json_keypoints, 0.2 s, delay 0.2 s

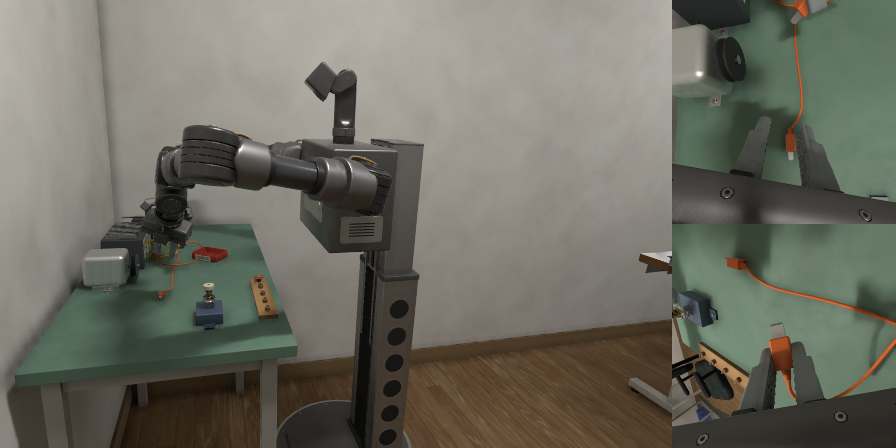R 503 -149 954, -15 55 -82, 33 -75 -57, 17. L 538 9 980, 15 -53 -84, -92 24 -31, 28. Base. Camera 434 1203 1362, -29 -93 -25, -96 28 5
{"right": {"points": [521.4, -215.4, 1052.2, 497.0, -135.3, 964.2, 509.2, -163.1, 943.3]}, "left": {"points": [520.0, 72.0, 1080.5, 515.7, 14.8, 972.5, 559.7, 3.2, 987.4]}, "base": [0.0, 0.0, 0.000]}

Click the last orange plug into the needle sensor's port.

{"right": {"points": [500.0, -237.8, 1051.7, 506.4, -180.9, 945.8, 511.7, -198.7, 938.4]}, "left": {"points": [538.7, 74.9, 1070.6, 522.5, 35.8, 955.8, 569.8, 31.1, 960.6]}, "base": [-0.1, 0.0, 0.000]}
